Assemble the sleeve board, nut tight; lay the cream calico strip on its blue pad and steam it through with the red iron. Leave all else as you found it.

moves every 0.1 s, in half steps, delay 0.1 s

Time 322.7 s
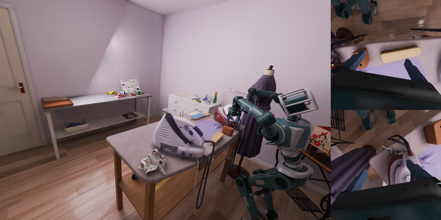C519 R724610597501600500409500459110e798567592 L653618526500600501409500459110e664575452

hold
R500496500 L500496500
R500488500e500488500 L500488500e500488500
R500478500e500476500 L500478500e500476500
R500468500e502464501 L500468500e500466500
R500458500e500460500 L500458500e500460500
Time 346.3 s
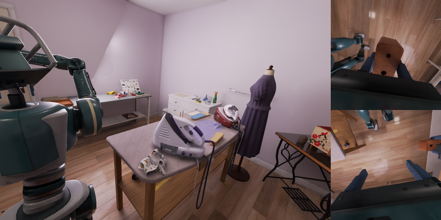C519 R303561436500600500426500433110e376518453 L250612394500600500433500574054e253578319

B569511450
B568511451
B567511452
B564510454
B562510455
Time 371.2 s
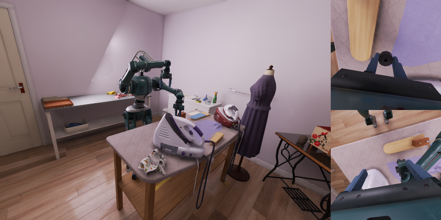C519 R503561589499600500574501567110e431518570 L542632580500600500569500428037e545588653

L500440500
L500462500e503476497
L500484500e503484500
L500496500
L500500500
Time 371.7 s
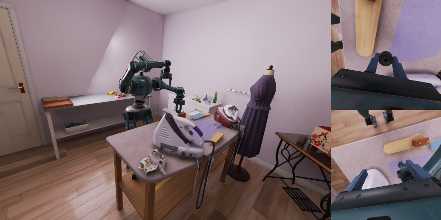C519 R503561589499600500574501567110e431518570 L542620580500600500569500428037e546581652

hold
hold
B501504505
B501510513
B502518522
B503524530
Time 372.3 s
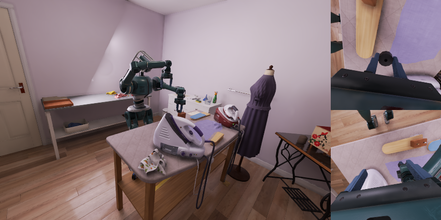C519 R506561592500600500573500569110e434518571 L546620584501600500571500430037e548581655

B504529536
B504532539
B504533541
B504532540
B504530538
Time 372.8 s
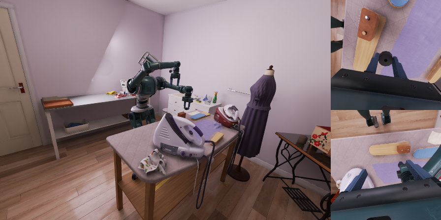C519 R529561614499600500562501578110e459518582 L570620612500600500580500440037e560581680

B503526533
B502521527
B502515519
B501508510
B501504506
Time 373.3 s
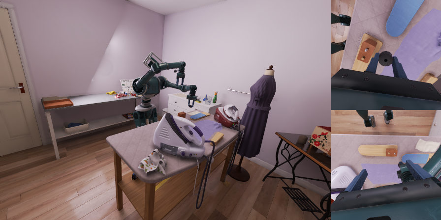C519 R543561632499600499554501584110e479518594 L584620633500600500586500449037e568581703

B503507510
B507515520
B510523530
B512529538
B513532543
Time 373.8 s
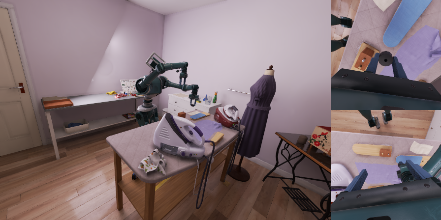C519 R553561642500600500548500588110e489518599 L594620647501600500589500455037e572581714

B513533544
B513532543
B512529540
B511525535
B508519527
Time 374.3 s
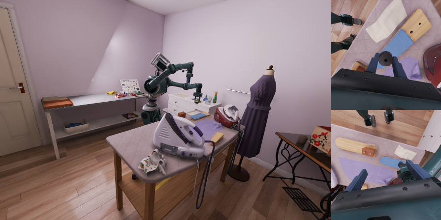C519 R573561670499600499533501594110e517518618 L612620681500600500595500470037e580581744

B505512516
hold
hold
L498498499 B500500500
L497496513
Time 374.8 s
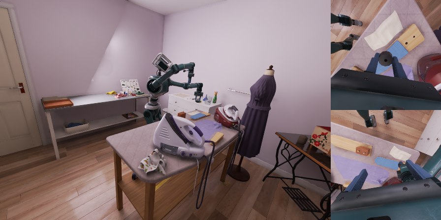C519 R577561677500600500529500596110e526518625 L616620690500600501596500474037e582581754

L494494532
L488490552e497488560
L480484569e495474579
L477480585e488468594
L477480590e481478588
